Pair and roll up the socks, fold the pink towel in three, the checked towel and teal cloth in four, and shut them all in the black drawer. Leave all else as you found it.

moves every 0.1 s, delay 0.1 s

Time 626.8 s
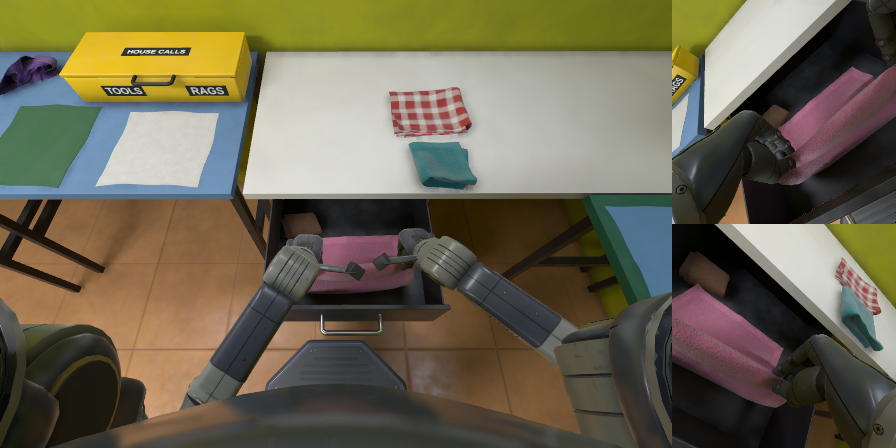C562 R540673316500599488495512599002t516536625i521553626m503552626r487547622l472549609e600615243 L487669311499599488495488401000t516465625i522448626m505450627r487453621l473451610e444630226 E500562

R500495511496500500500 L499494511496500500500
R499501513496500500500 L499500514496500500500
R499505512496500499500 L500506514496500500500
R499508512496500499500 L500510513496500500500
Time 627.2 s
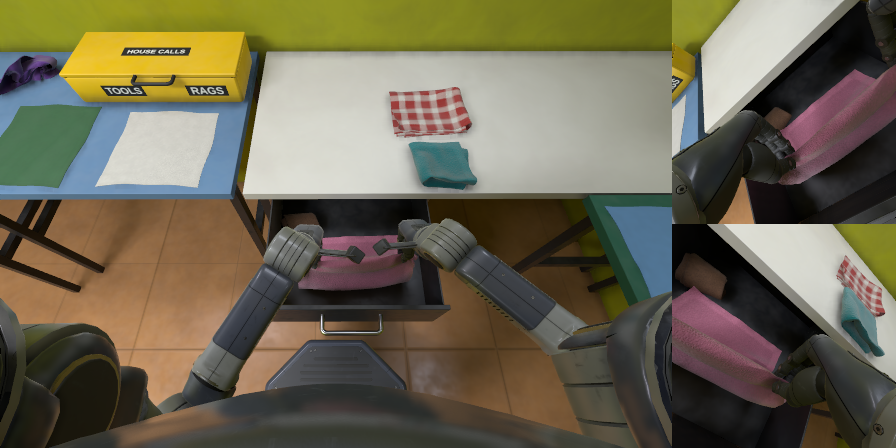C562 R540672320500599483495517598002t516536625i521553626m503552626r487547622l472549609e597616246 L487668315499599483495483402000t516465625i522448626m505450627r487453621l473451610e444631233 E500562

R499510512497500500500 L499512513496500500500
R499511511497500500500 L499512513496500500500
R500510511497500500500 L499512513497500500500
R500510511498500500500 L499511513
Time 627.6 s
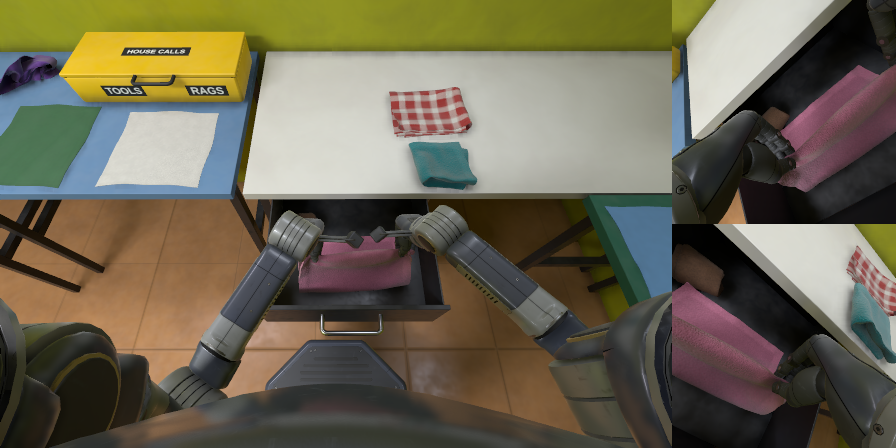C562 R540677326501597476495524597002t516536625i521553626m503552626r487547622l472549609e593619253 L487674322498597476495476403000t516465625i522448626m505450627r487453621l473451610e444632244 E500562

R500509510 L500511512
R500509510 L500511511500500500500
R500509509 L500511511
R500510509 L500511511
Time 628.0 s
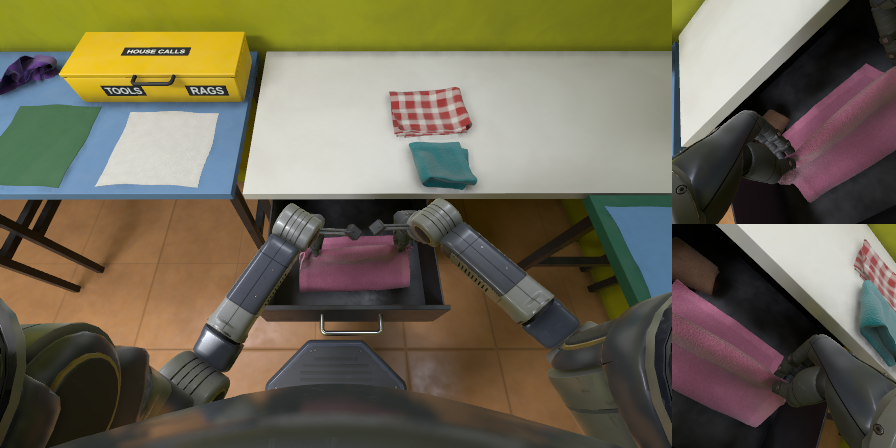C562 R540682331501597476495524597002t516536625i521553626m503552626r487547622l472549609e591620256 L487680327498597476495476403000t516465625i522448626m505451627r487453621l473451610e444632249 E500562

R500510509 L499511511
R499509508 L499511509
R499507507 L500509507
R500505504 L500506505
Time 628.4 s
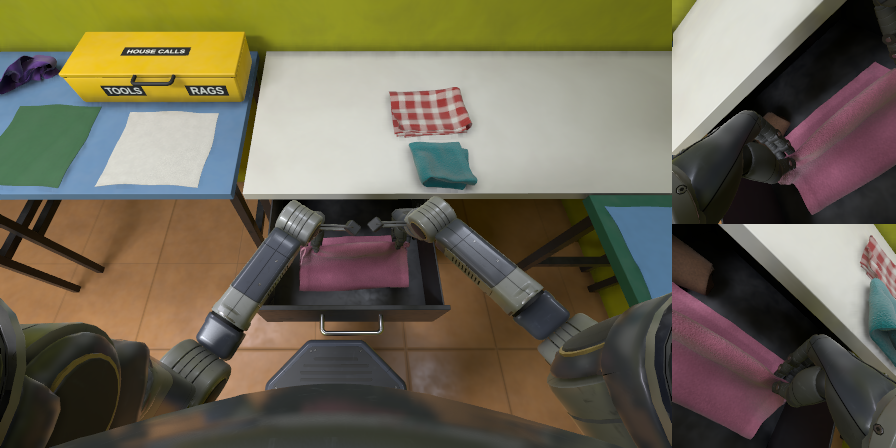C562 R540686334501597476495524597002t516536625i521553626m503552626r487547622l472549609e589621258 L487684331498597476495476403000t516465625i522448626m505451627r487453621l473451610e443632252 E500562

R500503502 L500503503
R500501501 L499502501
hold
hold
